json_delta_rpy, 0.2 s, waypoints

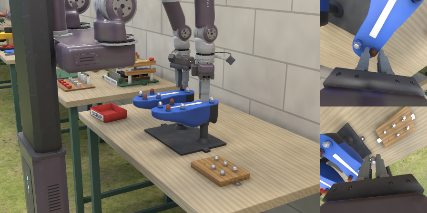R 381 -198 234, 0 0 -100, -42 -91 0, 16. L 487 115 194, 1 0 -100, -33 94 0, 25. Base. Camera -439 -1363 641, 46 84 -30, 87 -49 -1

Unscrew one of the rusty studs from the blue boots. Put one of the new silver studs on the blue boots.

{"right": {"position": {"x": -0.2, "y": -0.5, "z": 0.1}, "grip": 0.13}, "left": {"position": {"x": -0.1, "y": 0.0, "z": -0.5}, "rotation": {"roll": 0.7, "pitch": 0.1, "yaw": -55.7}}, "base": {"forward": -0.2, "left": -0.2, "turn_left": 0.0}}
